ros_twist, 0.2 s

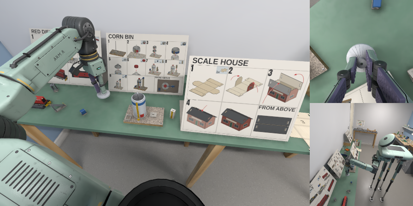R 663 308 103, 0 0 -100, 53 85 0, 15. Base. Head 7 45. Camera 237 10 466, 71 9 -70, 12 -99 0

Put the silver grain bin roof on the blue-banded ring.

twist: {linear: {x: -0.048, y: -0.185, z: 0.152}, angular: {x: 0.01, y: -0.01, z: 0.03}}
gripper: {position: 0.009}
cmd_vel: {linear: {x: 0.000, y: 0.000}, angular: {z: 0.00}}
head: {pan: 0.00, tilt: 0.00}
